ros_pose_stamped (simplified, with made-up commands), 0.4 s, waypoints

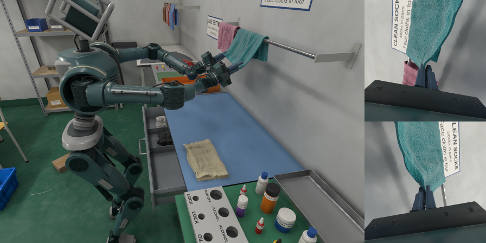R 716 -79 1187, 90 1 43, -43 -1 90, 4. L 715 116 1190, 90 1 44, 44 0 -90, 3. Base. Camera 243 -988 1472, 18 84 -52, 98 -21 0
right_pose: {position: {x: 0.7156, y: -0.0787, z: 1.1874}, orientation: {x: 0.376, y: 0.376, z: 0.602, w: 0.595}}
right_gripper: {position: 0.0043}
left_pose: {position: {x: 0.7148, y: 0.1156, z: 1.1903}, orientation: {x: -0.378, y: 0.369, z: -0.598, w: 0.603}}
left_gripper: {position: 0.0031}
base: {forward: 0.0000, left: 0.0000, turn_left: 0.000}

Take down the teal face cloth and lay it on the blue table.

right_pose: {position: {x: 0.5745, y: -0.0827, z: 1.2208}, orientation: {x: 0.496, y: 0.494, z: 0.506, w: 0.504}}
right_gripper: {position: 0.0041}
left_pose: {position: {x: 0.5723, y: 0.1163, z: 1.2215}, orientation: {x: -0.494, y: 0.490, z: -0.507, w: 0.510}}
left_gripper: {position: 0.0034}
base: {forward: 0.0000, left: -0.0002, turn_left: 0.000}
